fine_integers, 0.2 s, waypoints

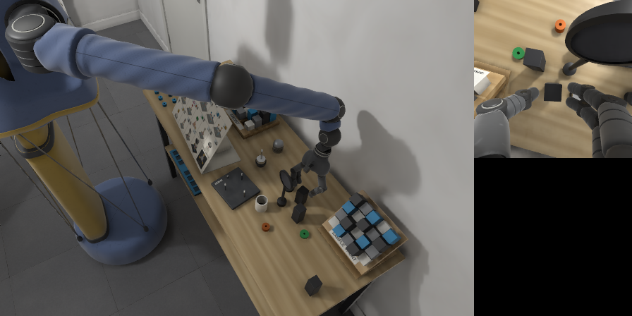R 795 -664 111, -26 -9 -96, -33 94 1, 51, tips 0 -37 176, 15 36 178, -15 36 178. Base. Camera 246 -1256 1296, 24 56 -79, 92 -40 0
79493,-66365,11113,4799,-28268,595,5098,0,-3742,17638,1517,3613,17792,-1517,3599,17829,0,0,0

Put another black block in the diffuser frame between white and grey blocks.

79541,-66311,9568,4771,-28294,593,4468,0,-3542,17638,1517,3313,17792,-1517,3399,17829,0,-1,1
